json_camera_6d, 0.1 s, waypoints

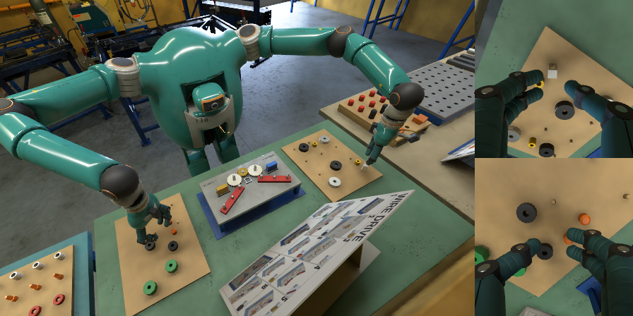R -228 206 628, 7 67 74, 33 -72 61, 29, tips 0 -24 145, 12 22 147, -12 22 147. L 453 -3 735, 7 66 74, -53 65 -53, 24, tips 0 21 145, 12 -20 147, -12 -20 146. Base. Camera 650, -7 -67 -74
{"right": {"position": [-0.228, 0.206, 0.628], "rotation": [-0.943, -0.196, 0.269, 0.325, -0.719, 0.614], "gripper": 0.029, "thumb": [0.000, -0.024, 0.145], "index": [0.012, 0.022, 0.147], "middle": [-0.012, 0.022, 0.147]}, "left": {"position": [0.453, -0.003, 0.735], "rotation": [0.842, 0.359, -0.403, -0.535, 0.655, -0.534], "gripper": 0.024, "thumb": [0.000, 0.021, 0.145], "index": [0.012, -0.020, 0.147], "middle": [-0.012, -0.020, 0.146]}, "base": [0.000, 0.000, 0.000]}

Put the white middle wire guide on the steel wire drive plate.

{"right": {"position": [-0.228, 0.207, 0.628], "rotation": [-0.943, -0.196, 0.269, 0.325, -0.720, 0.614], "gripper": 0.028, "thumb": [0.000, -0.023, 0.145], "index": [0.012, 0.022, 0.147], "middle": [-0.012, 0.022, 0.147]}, "left": {"position": [0.454, 0.000, 0.738], "rotation": [0.846, 0.353, -0.400, -0.529, 0.658, -0.537], "gripper": 0.023, "thumb": [0.000, 0.021, 0.145], "index": [0.012, -0.020, 0.147], "middle": [-0.012, -0.019, 0.146]}, "base": [-0.001, 0.000, 0.000]}
